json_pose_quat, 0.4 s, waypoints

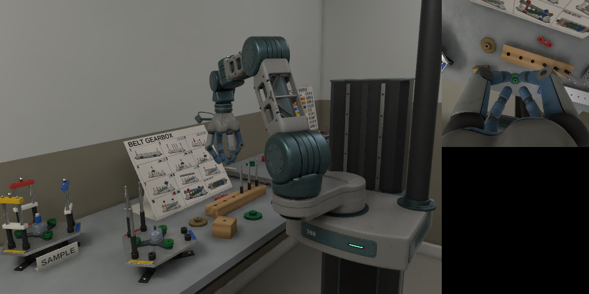R 34 -405 201, 1 0 -100, -88 48 0, 28, tips 0 -23 157, 23 0 157, 0 24 157, -23 0 157. Base. Camera 901 335 492, -74 -64 -22, -65 76 -4
{"arm": {"position": [0.034, -0.405, 0.201], "rotation": [0.003, -0.512, 0.859, 0.000], "gripper": 0.028, "thumb": [0.000, -0.023, 0.157], "index": [0.023, 0.000, 0.157], "middle": [0.000, 0.024, 0.157], "ring": [-0.023, 0.000, 0.157]}, "base": [0.000, 0.000, 0.000]}

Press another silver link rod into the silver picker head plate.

{"arm": {"position": [-0.081, -0.426, 0.189], "rotation": [0.001, -0.472, 0.882, 0.000], "index": [0.023, 0.000, 0.156]}}
